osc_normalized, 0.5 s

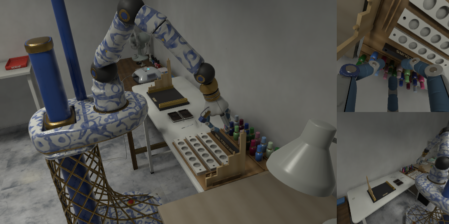R 440 -340 178, 29 0 -96, 0 100 0, 34, tips 0 -25 146, 21 13 146, -21 12 146. Base. Camera -36 -1220 778, 25 85 -46, 94 -32 -9

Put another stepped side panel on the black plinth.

[-0.223, -0.501, -0.011, 0.000, 0.000, 0.000, 0.53, 0.000, 0.000, 0.000, 0.000, 0.000, 0.000, 0.000, 0.000, 0.000, 0.000, 0.000, 0.000]
